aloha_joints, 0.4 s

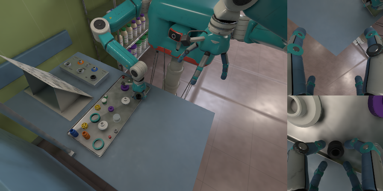R joints 73 33 -89 100 76 -72 -84, 390 -88 886, -1 1 -100, -98 21 1, 51, tips 0 -32 123, 32 0 123, 0 32 123, -32 0 124. L joints 101 53 -60 92 -70 111 -23, 433 177 1279, 0 1 -100, 0 -100 -1, 126, tips 0 73 123, 73 0 123, 0 -73 123, -73 0 123. Torso joints 532. Base. Camera 825 184 1578, -52 -28 -81, -52 85 3
[1.768, 0.923, -1.039, 1.606, -1.214, 1.930, -0.405, 1.00, 0.000, 0.073, 0.123, 0.073, 0.000, 0.123, 0.000, -0.073, 0.123, -0.073, 0.000, 0.123, 1.282, 0.574, -1.553, 1.750, 1.318, -1.253, -1.460, 0.40, 0.000, -0.032, 0.123, 0.032, 0.000, 0.123, 0.000, 0.032, 0.123, -0.032, 0.000, 0.124, 0.532, 0.000, 0.000, 0.000]

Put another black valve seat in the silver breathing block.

[1.768, 0.923, -1.039, 1.607, -1.214, 1.930, -0.405, 1.00, 0.000, 0.073, 0.123, 0.073, 0.000, 0.123, 0.000, -0.073, 0.123, -0.073, 0.000, 0.123, 1.267, 0.564, -1.566, 1.732, 1.302, -1.238, -1.482, 0.41, 0.000, -0.032, 0.123, 0.032, 0.000, 0.123, 0.000, 0.032, 0.123, -0.031, 0.000, 0.123, 0.532, 0.000, 0.000, 0.000]
